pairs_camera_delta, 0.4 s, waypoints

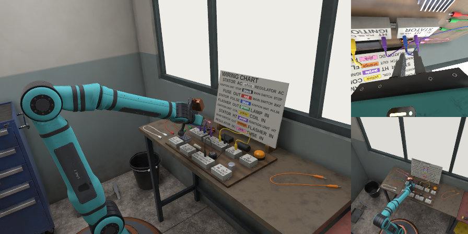R 130 35 1309, 51 24 83, -82 -15 55, 20. Base. Camera 658, -10 -92 -39

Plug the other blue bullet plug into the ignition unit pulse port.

position x=-22 y=-28 z=+21 rotation rx=-15.1 ry=-0.9 rz=+12.1 grip=+43 | base forward=+0 left=+0 turn_left=+0.0
